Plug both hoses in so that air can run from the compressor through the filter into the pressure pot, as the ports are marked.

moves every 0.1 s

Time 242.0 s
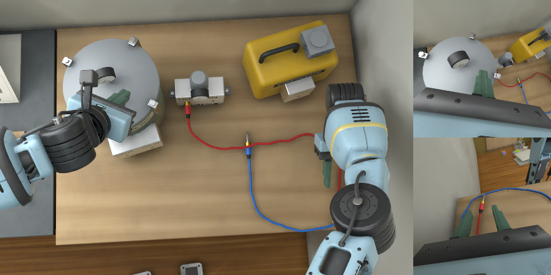C580 R581760267508557418401500489044e567686248 L460711309524578558592500462000e380656240

R510512495501497499500
R504505498
hold
hold
hold
R500503495
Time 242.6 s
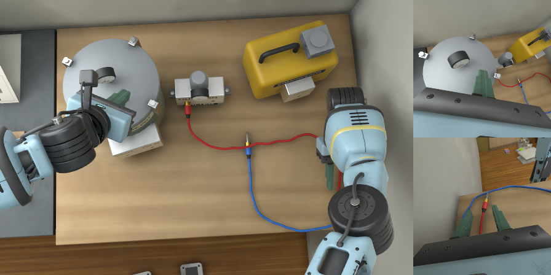C580 R583763266510557419401500488044e567688248 L460711309524578558592500462000e380656240

R500507488e509495496
R500512481500499500500
R499515478
R500516480
R500515485
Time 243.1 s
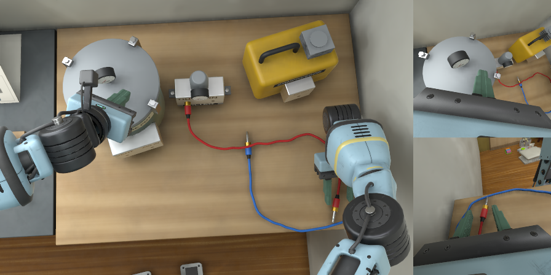C580 R583769257511557419401500487044e573687243 L460711309524578558592500462000e380656240

R500512491
R500509495
R500507498
R500505499
hold
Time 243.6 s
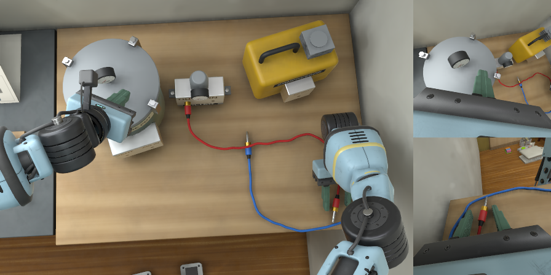C580 R583773254511557419401500487044e573689242 L460711309524578558592500462000e380656240

R500503499500500501460
R500503499500500501460
R499503499500500501464
hold
hold
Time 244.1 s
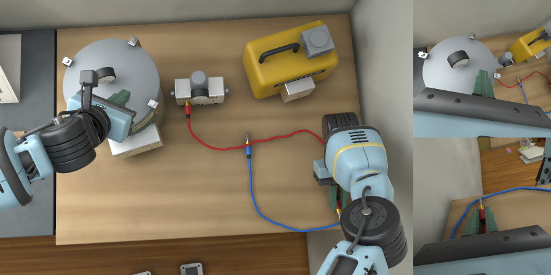C580 R583773254511557418401500487014e573690243 L460711309524578558592500462000e380656240

hold
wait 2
R495494500501501500500
R490485500501503499500
R480475500500507497500
R467470500498511495500
